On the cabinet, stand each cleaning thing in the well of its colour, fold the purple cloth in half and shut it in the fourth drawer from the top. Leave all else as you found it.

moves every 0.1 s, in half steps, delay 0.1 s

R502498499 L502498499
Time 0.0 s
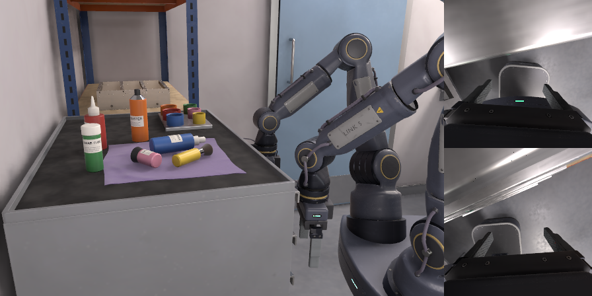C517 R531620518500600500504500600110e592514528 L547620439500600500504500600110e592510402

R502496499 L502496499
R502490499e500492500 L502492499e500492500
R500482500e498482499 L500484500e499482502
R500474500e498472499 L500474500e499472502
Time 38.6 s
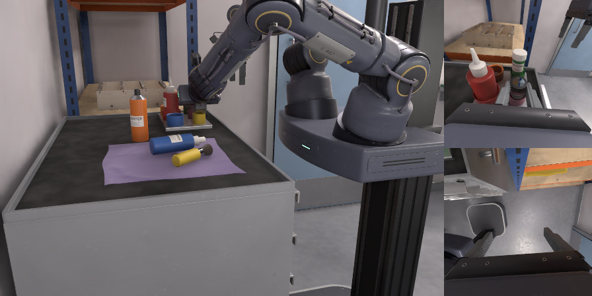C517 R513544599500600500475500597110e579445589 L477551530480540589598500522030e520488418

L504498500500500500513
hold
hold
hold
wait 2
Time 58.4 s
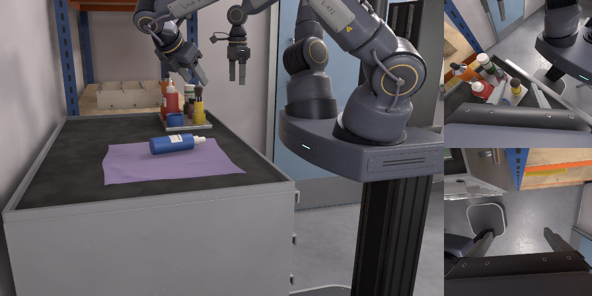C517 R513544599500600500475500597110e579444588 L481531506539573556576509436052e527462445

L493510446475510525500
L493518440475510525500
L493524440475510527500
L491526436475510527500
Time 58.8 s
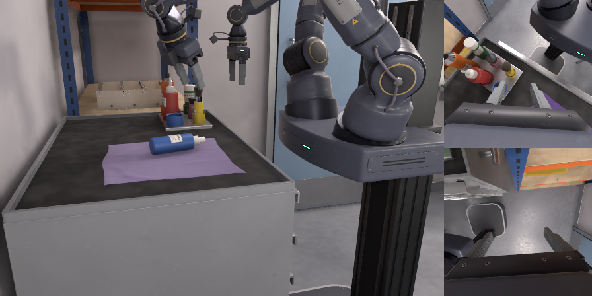C517 R513544599500600500475500597110e579444588 L480534495527588539569511429052e533456445

L491526438475510527500
L491526436475510527500
L491524438475508527500e530478507
L491522438475508527500
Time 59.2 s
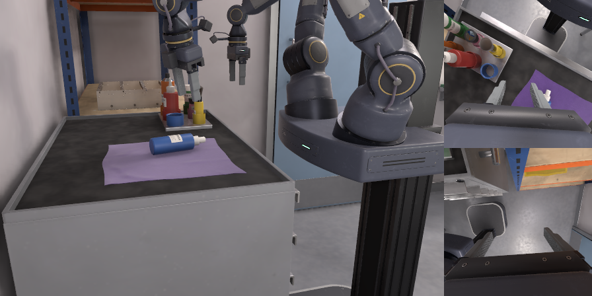C517 R513544599500600500475500597110e579444588 L477540480508598519561510421052e541450445

L491522438475510527500
L491522436475510527500
L491522438475510527500
L491520438475508527500
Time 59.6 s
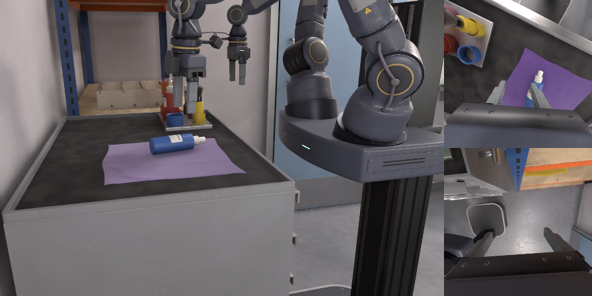C517 R513544599500600500475500597110e579445588 L475545469492600503554507416052e545448445

L491520440475508525500
L491518446477508523500
L495512458484506518500
L499506474490504512500
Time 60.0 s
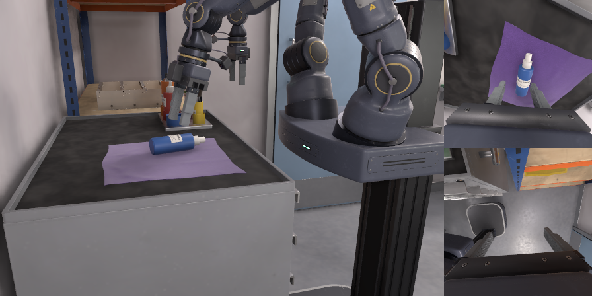C517 R513544599500600500475500597110e579445588 L473549457473595487548502412052e548445448

L500504484494502508500
L500502492
hold
hold
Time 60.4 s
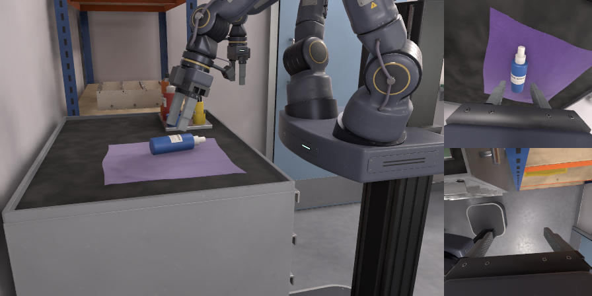C517 R513544599500600500475500597110e579445588 L472550453467593483546500411052e549445449

L502516496
L500534496
L500546496
L502544498
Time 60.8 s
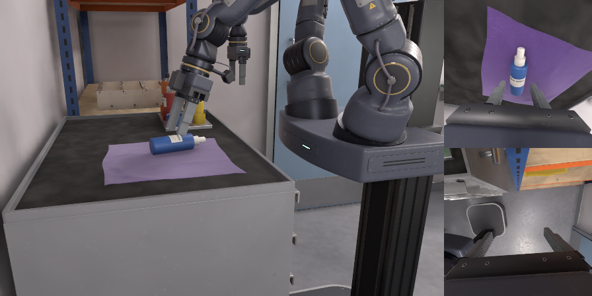C517 R513544599500600500475500597110e579445588 L472554453467593483546500411052e547446450

L504536500
L504526500
L502512500
L502504498
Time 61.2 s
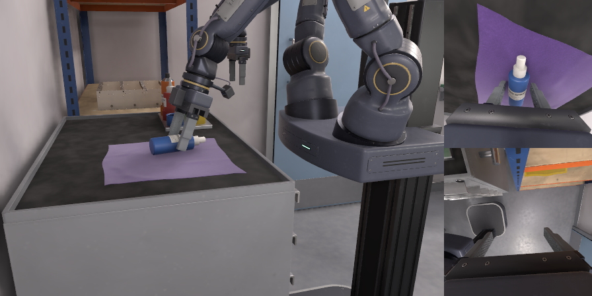C517 R513544599500600500475500597110e579445588 L472563453467593483546500411052e542449453

hold
hold
L502498498498500500492
hold
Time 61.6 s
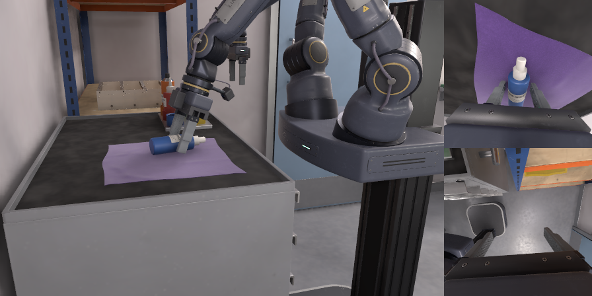C517 R513544599500600500475500597110e579445588 L471563453467593483546500411052e542449453

hold
hold
L504498500502500500492
Le502498506
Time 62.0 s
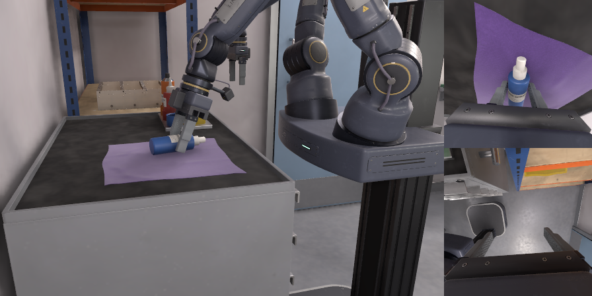C517 R513544599500600500475500597110e579445588 L471563453467593482546499411038e541449454

L502498498500500500492
hold
hold
hold
L504474500508496496500
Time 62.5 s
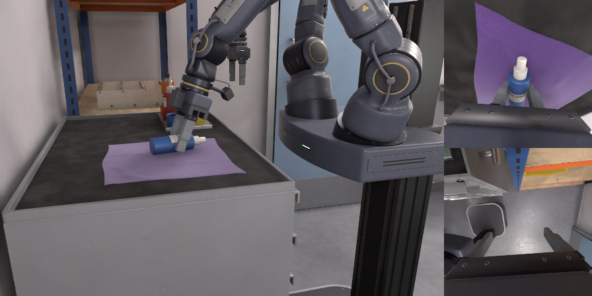C517 R513544599500600500475500597110e579444588 L471563453467593483546500411037e542449454

L506446502514492488500
L508420504522490483500
L508412506527488479500
L506416514529486477500
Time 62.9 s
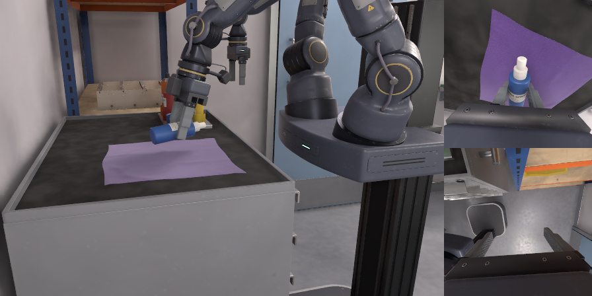C517 R513544599500600500475500597110e579444588 L472551453477597492551505414037e547446442

L505430522529486477500
L503448530529486477500
L501460536529486477500
L501472542529486477500
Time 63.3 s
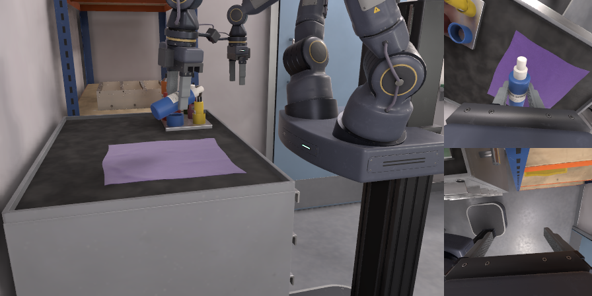C517 R513544599500600500475500597110e579444588 L473538458492599509560512421037e547447437

L501480544529486477500
L499488548529486477500
L497492550529486477500
L497498554529486477500
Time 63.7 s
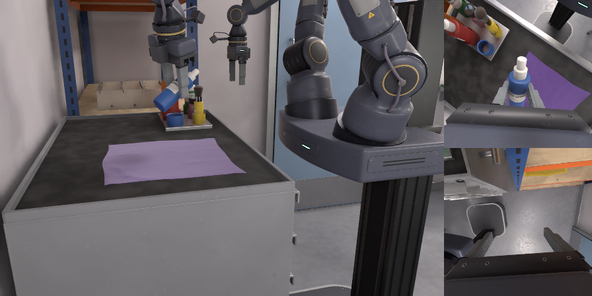C517 R513544599500600500475500597110e579444588 L472534467507595529570516431037e541452436

L497502556529486477500
L497506556529486477500e462534505
L497506556529486477500
L497506558529486477500
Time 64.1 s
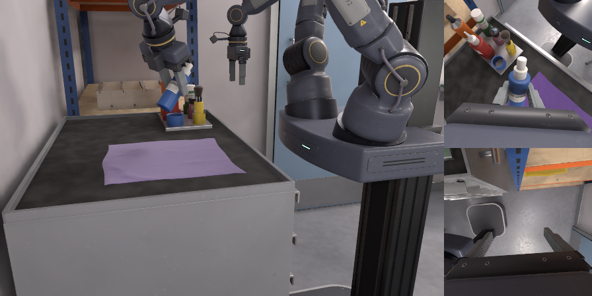C517 R513544599500600500475500597110e579445589 L471535479519585549580516442037e533459436

L495504556527486479500
L495504556527486477500
L495504556529486477500
L495504556529484477500
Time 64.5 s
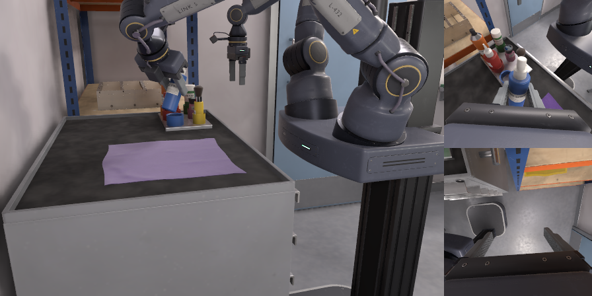C517 R513544599500600500475500597110e579445589 L470536491526570567587512453037e525467436

L493502556529484479500
L493502552527486479500
L493502548527488479500
L495500536520490484500
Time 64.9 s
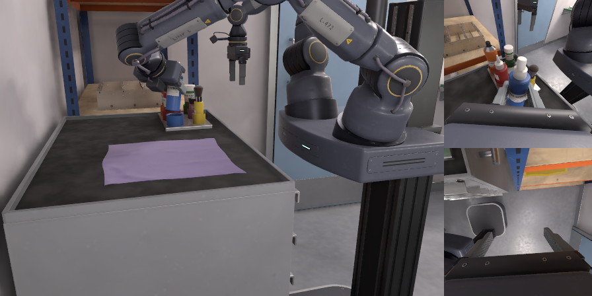C517 R513544599500600500475500597110e579445589 L468537503529550582593505465037e519475435

L497500522514494490500
L500498512506496494500
L502498506
L504498502502500500500
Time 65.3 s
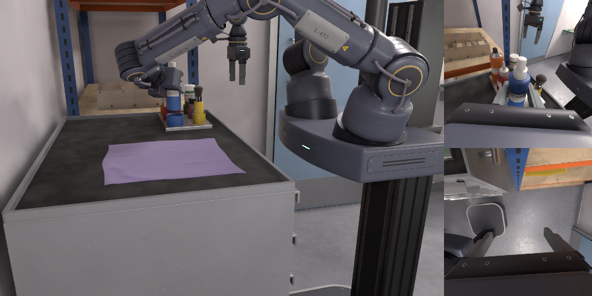C517 R513544599500600500475500597110e579445589 L466537509528538588595500470037e517480435

hold
hold
hold
L502508498
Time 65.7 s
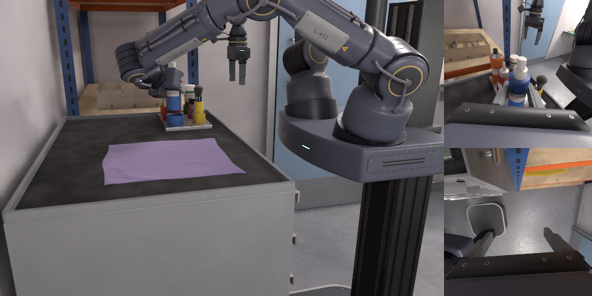C517 R513544599500600500475500597110e579445589 L466537509528537588595500470037e516481434

L502516500
L502520500
L502520498
L504524498
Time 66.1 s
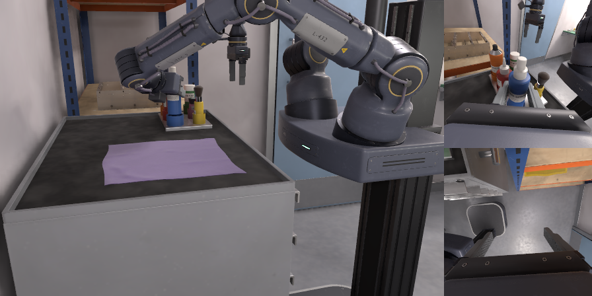C517 R513544599500600500475500597110e579445589 L466541510528537588595500470037e516482435

L502528498
L502526498
L502520498
L504510498
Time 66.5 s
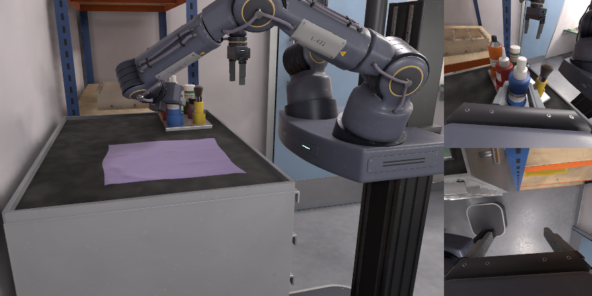C517 R513544599500600500475500597110e579445589 L466547509528537588595500470037e514486434

hold
hold
hold
L502498500500500500510
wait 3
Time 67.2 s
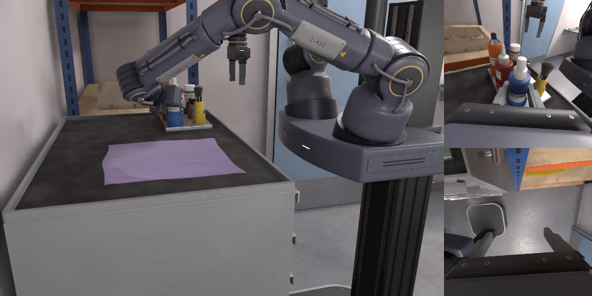C517 R513544599500600500475500597110e579445589 L466548510528537588595500470037e514487434

hold
hold
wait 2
R507500470500508500460 L497492478492496500500e508480502
R511504440500516500460 L489486458482492502500
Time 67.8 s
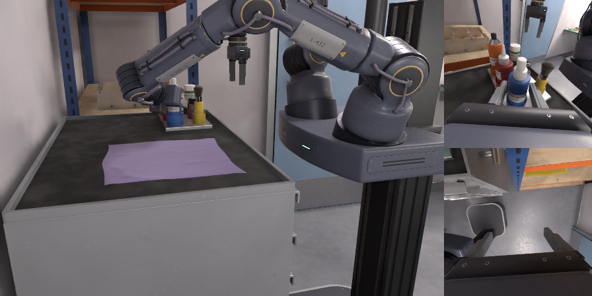C517 R513544599500600500475500597110e579445589 L466548510528537588595500470047e514487434

R518506414500524500460 L483482438472488501500
R520506396500530500500 L482484424466486501500
R521506388500532500460 L488488414464486501500
R521508388500532502460 L496496412462488503500
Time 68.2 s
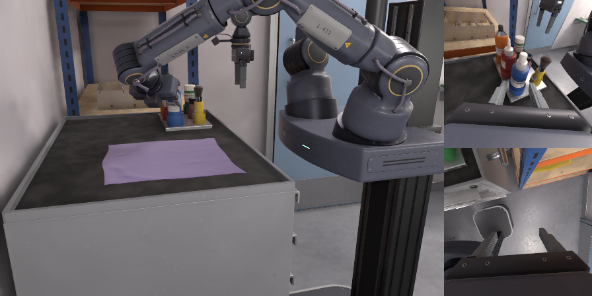C517 R516546583500600500491500600083e581445588 L463545498521553582597495478047e518477434

R519508388498532502468 L504506406462488503500
R517508386498532500500 L512512400464486501500
R513508386498534500500 L518518394464486501500e534460497
R505510386498534500500 L520522392464486501500e532464501
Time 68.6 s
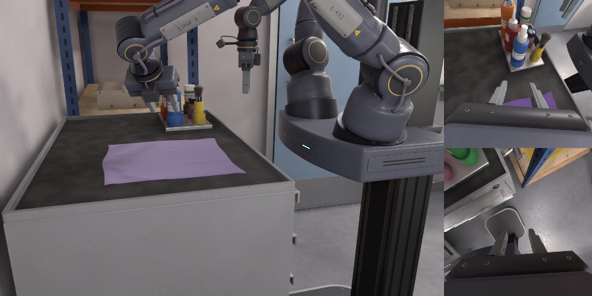C517 R519548560500600501515499599038e576443587 L463546478513574566599492489047e525468432

R497510388498534500500 L522522392464486501500e530468501
R489510386498536500500 L523520390462486501500
R479508387498538500500 L522520392462488501500
R468508391498538500500 L522520392464488501500
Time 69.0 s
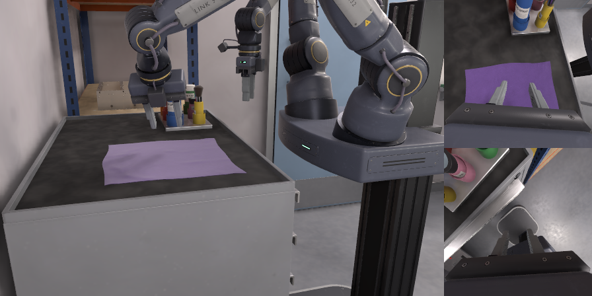C517 R518550536500600501540499592038e558439579 L467551455506589546600492502047e532460432

R458510395498536500500 L522518392464486501500
R450510399498536502500 L524518393462486501500
R442510405498536502500e434510408 L522516396464488501500
R432510408498536502500 L522514404466488501500
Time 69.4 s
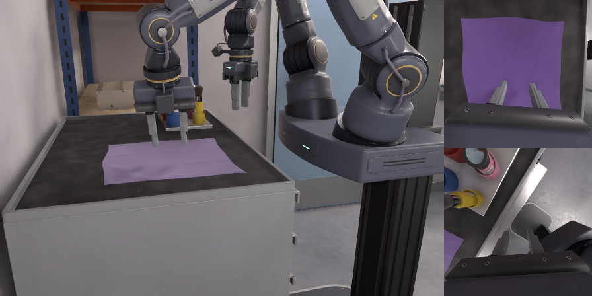C517 R510552514500600501563499578038e539439562 L472555432502598521599495514047e536457432

R426508416498536500500 L516510428474490501500e500496514
R422508422498534500500 L511506454484494502500e498500512
R416508426500534502500 L507502476490498500500
R414508430500532502500 L504500486494498500500
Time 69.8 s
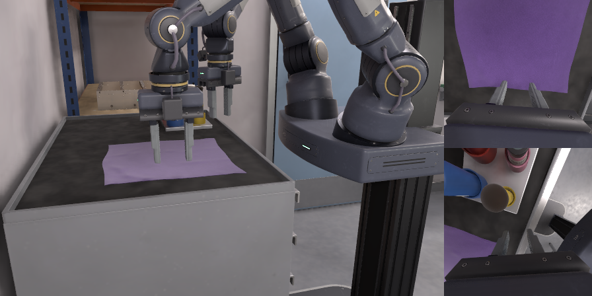C517 R495554496501600500581499559038e527443545 L475558416500600503598499521047e537455434

R412508432498532502500
R412510434498532502500
R417508438500530502500
R427506444500526502500
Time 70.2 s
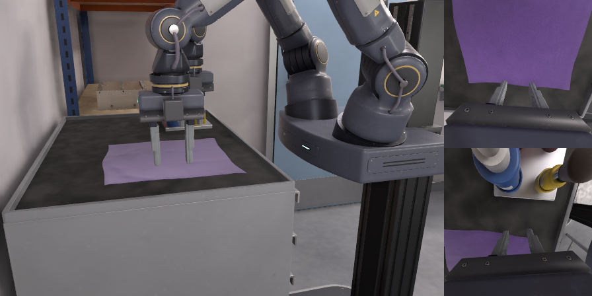C517 R476557481500600500593499538038e517452530 L475558414500600500598500522047e537455435

R447504459498520502500
R467502475498512500500
R482500490500506500500
R492500494500504502500
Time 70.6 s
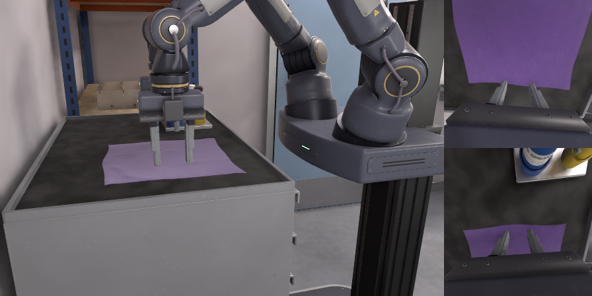C517 R464558472501600500597499523038e511460521 L475558414500600500598500522047e537455435

hold
hold
hold
hold
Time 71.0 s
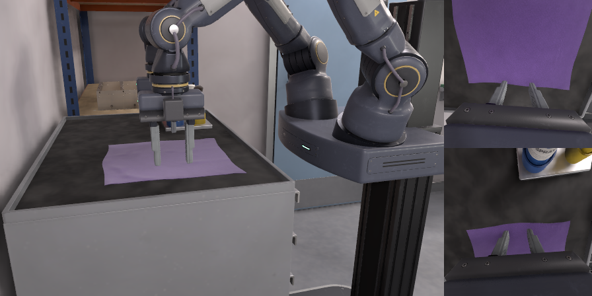C517 R463558471500600500598500522038e511461520 L475558414500600500598500522047e537455435

hold
R502498504
L502498504
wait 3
R504510500500498500500 L506510502500500500492
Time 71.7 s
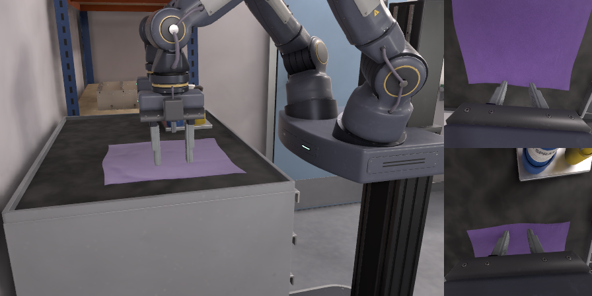C517 R463558471500600500598500522038e511461520 L475558414500600500598500522047e537455435

R506522500 L510522504500498500500
R506526500 L510526504
R502520502 L504520502
R502514502 L504516502
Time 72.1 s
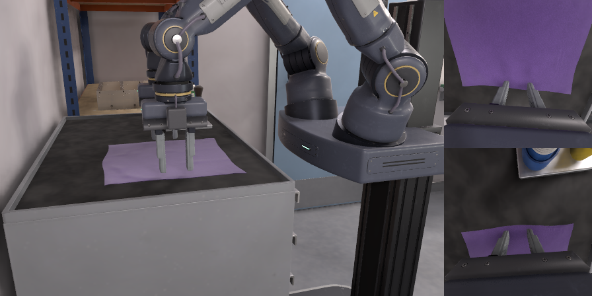C517 R463562471500600500597500523038e510462519 L476562415500600500597500523039e536456435

R502510502 L502512502
R502506502 L502506502
R502504502 L502502502
L502502502500500500497
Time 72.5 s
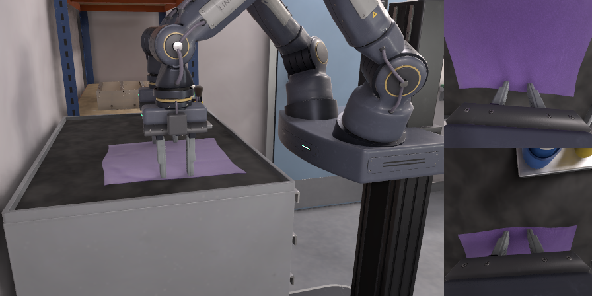C517 R463564471500600500597500523038e509463519 L476564415500600500597500523039e535457434

hold
hold
L502502502500500500496
hold
L502502502500500500503
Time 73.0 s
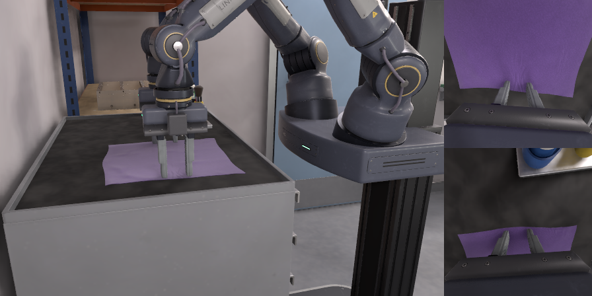C517 R463564471500600500597500523038e509464519 L476564415500600500597500523035e535457434

hold
hold
R502502502500498500492 L502502502500500500492
L502502502500500500492
hold
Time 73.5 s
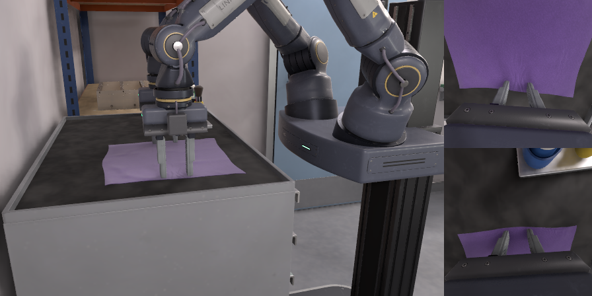C517 R463564471500600500597500523038e509464519 L476564415500600500597500523038e535457434

hold
R502502502500500500492 L504502502500500500492
L504502502500500500492
R502502502500500500492
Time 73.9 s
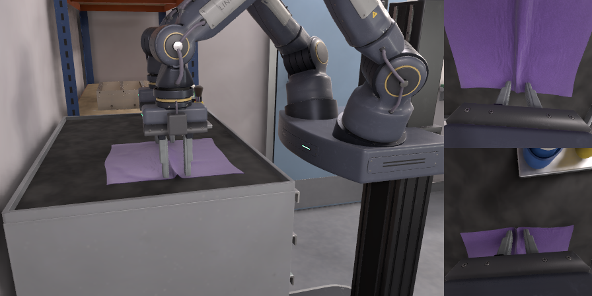C517 R463564471500600500597500523024e509464519 L476564415500600500597500523029e535457434

L502502502500500500492
R502502502500500500493
L502502500500500500494
R502502502500500500497
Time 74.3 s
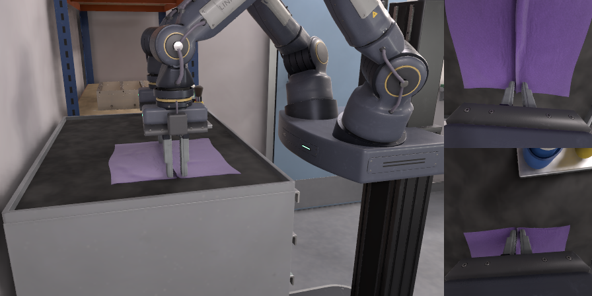C517 R463564471500600500597500523008e509464519 L476564415500600500597500523009e535457435

L502502500500500500497
R502502502500500500497
L502502502500500500497
hold
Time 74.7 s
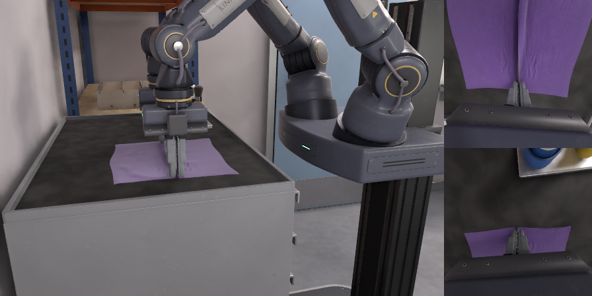C517 R463564471500600500597500523002e509464519 L476564415500600500597500523002e535457434

hold
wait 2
R502482500 L502482502
R502460498 L502462504
R500442496 L500444504
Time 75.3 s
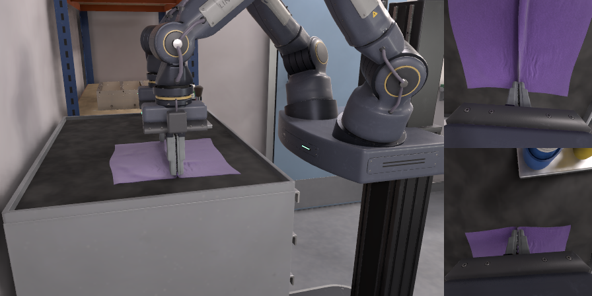C517 R463562471500600500597500523002e510463519 L476562415500600500597500523002e536457435

R500436498 L498436504
R494430498e504486516 L494428502
R488424498e502490514 L490422500500498500500
R486422498500498500500 L490422500
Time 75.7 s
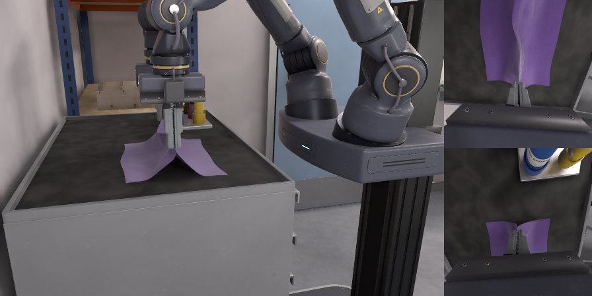C517 R462548470500600500597500523002e512459521 L475548415500600500597500523002e541452435

R486424498 L490424500
R490438498 L492438498
R494458500 L494456500500498500500
R496476500 L496474500
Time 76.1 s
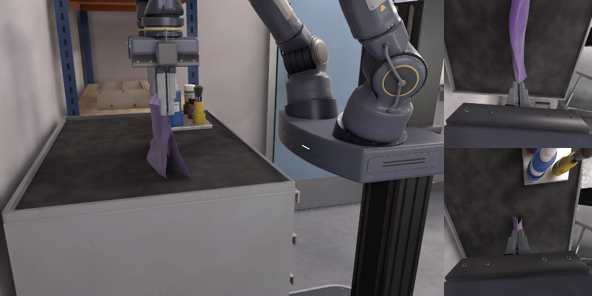C517 R459534469500600500597500524002e514457523 L473534415500600500597500524002e544450436

R498484502 L498486502
L502494502
hold
hold
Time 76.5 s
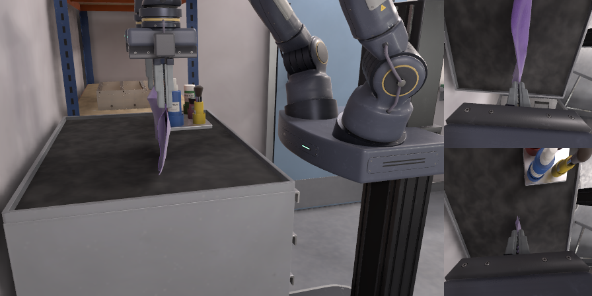C517 R458531469500600500597500524002e514457523 L472532415500600500597500525002e545449436

hold
hold
hold
hold
